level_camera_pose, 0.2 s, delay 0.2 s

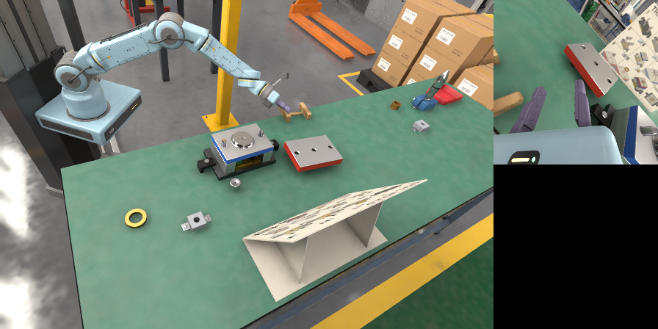R 247 654 890, 82 26 -51, -22 -67 -71, 47. Camera 765, 10 74 66, 99 -13 0
R562664473582526449478433429047

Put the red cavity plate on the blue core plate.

R565665457580536453469457415047
